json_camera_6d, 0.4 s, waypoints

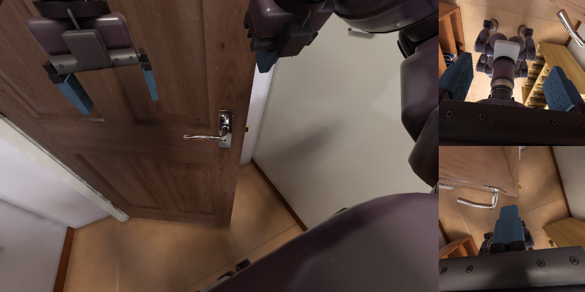R 83 -161 279, -9 21 97, 97 -18 13, 0. L -168 -85 254, 0 70 72, 91 -30 29, 94. Camera 1310, 0 -70 -72
{"right": {"position": [0.083, -0.161, 0.279], "rotation": [-0.204, -0.961, 0.188, 0.975, -0.181, 0.129], "gripper": 0.000}, "left": {"position": [-0.168, -0.085, 0.254], "rotation": [-0.415, -0.654, 0.633, 0.910, -0.297, 0.289], "gripper": 0.094}}

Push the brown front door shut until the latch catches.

{"right": {"position": [0.041, -0.197, 0.262], "rotation": [-0.097, -0.994, -0.048, 0.991, -0.101, 0.090], "gripper": 0.000}, "left": {"position": [-0.168, -0.085, 0.254], "rotation": [-0.415, -0.654, 0.633, 0.910, -0.298, 0.288], "gripper": 0.094}}
